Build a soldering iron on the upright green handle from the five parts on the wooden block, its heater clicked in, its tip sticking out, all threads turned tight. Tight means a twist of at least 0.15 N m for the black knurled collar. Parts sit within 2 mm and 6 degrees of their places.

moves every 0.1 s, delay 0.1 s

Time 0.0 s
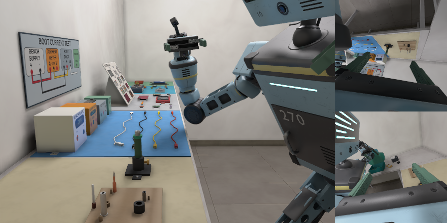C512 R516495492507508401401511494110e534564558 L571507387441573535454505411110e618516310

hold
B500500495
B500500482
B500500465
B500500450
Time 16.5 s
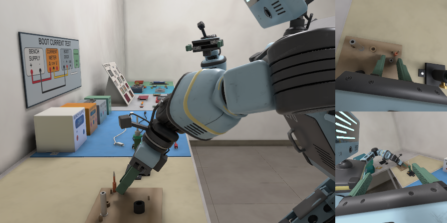C512 R533495527473508404405511528110e573564584 L472578402442581503505500600032e545508342

hold
L501500500500500500468
hold
L500500500
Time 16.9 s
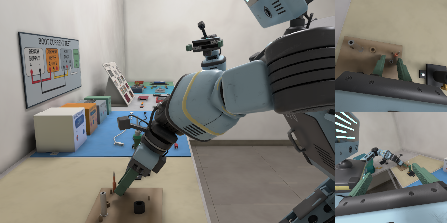C512 R534495527473508404405511528110e573564584 L472578403441581503505500600029e545508342

hold
hold
hold
L500499500
L500494500
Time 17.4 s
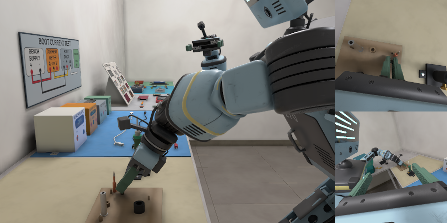C512 R534495527473508404405511528110e573564584 L472578403441581503505500600007e545508342

L500487501
L500479503
L501472508500501500500
L502464518500504500500e500479507
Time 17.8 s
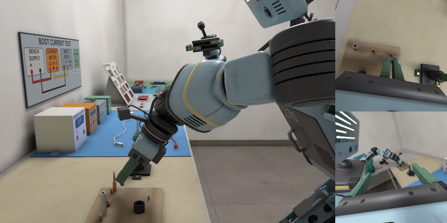C512 R534495527473508404405511528110e573564584 L472573403441581503505500600007e546505342

L504460528500507500500
L505459535500509499500
L505461538500510499500
L505463540500510500500
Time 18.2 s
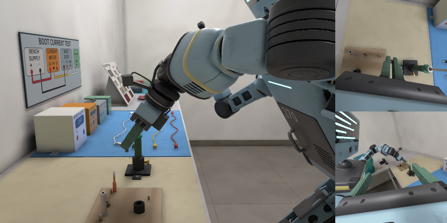C512 R534495527473508404405511528110e573564584 L474556414442581508514500599007e545497346

L506467541500510500500e493480522
L506472541500509500500
L505478539500507500500
L504487529500504500500
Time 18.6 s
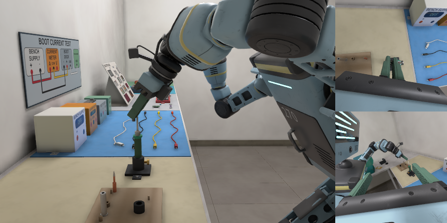C512 R534495527473508404405511528110e573564584 L477540434445581517530500595007e542488355

L503495518
L501499508
hold
hold
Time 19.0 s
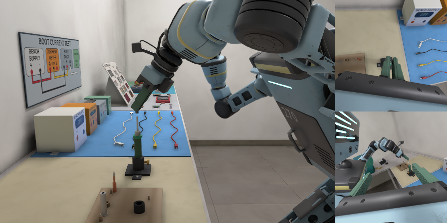C512 R534495527473508404405511528110e573564584 L478537441445581519532500595007e539487361

hold
L500502500
L500504500501500500500
L500505500
L501506500
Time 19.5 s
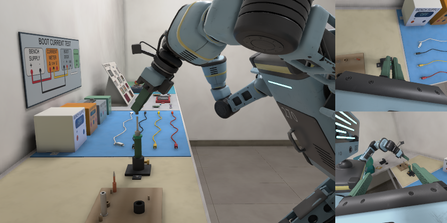C512 R534495527473508404405511528110e573564584 L478539441445581519532499595007e539487361

L501508500500500501500e500500500
L500510500
L500512500
L500515500
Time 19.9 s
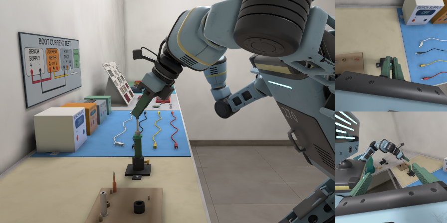C512 R534495527473508404405511528110e573564584 L478542441444581519532500595007e539488361

L500516500
L500515500
L500511500
L500508500
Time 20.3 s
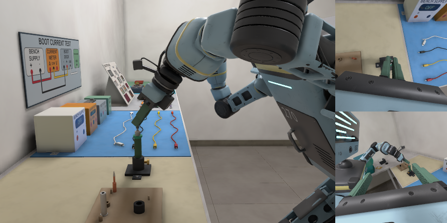C512 R534495527473508404405511528110e573564584 L478548441444581519532500595007e537491361

hold
L500501500
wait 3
L500501500500500500525
hold
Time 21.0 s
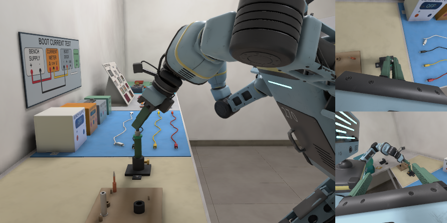C512 R534495527473508404405511528110e573564584 L478550441444581519532500595007e537492361

hold
hold
hold
hold
L503498499
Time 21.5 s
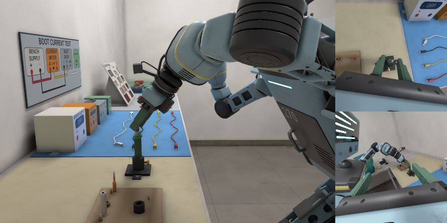C512 R534495527473508404405511528110e573564584 L478551441444581519532500595032e537493361

L507496496e505494495
L512494488500499500500
L516495478500497499500
L512502468500494499500
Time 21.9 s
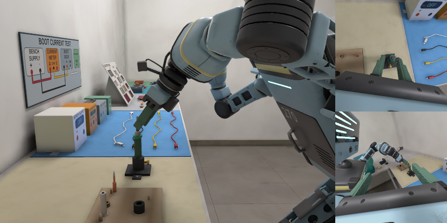C512 R534495527473508404405511528110e573564584 L482549438444581519531500595032e539491358

L503512459500492500500e515507473
L494521455500490500500e513511476
L488525456500489500500e510514480
L484528460500490500500
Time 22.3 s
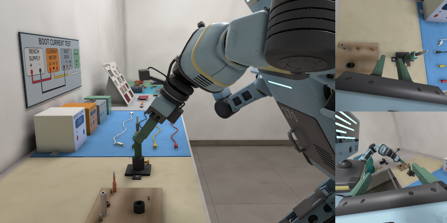C512 R534495527473508404405511528110e573564584 L482555420442581511518499598032e545493347

L482527465499491501500
L484523474499494501500
L489516485500497500500
L494508493
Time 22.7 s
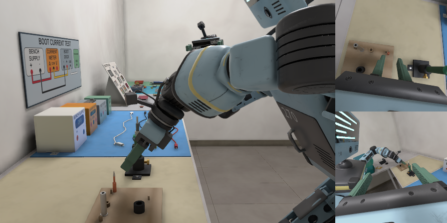C512 R533495527473508404405511528110e573564584 L475565407441581505508500600032e547501342

L497503498
hold
hold
hold
L498504501
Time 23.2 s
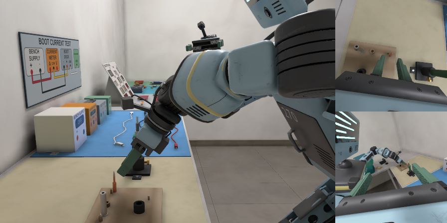C512 R534495527473508404405511528110e573564584 L473567405441581504507500600032e547502341

L494509501
L489516501e492504508
L486520500
L487517501
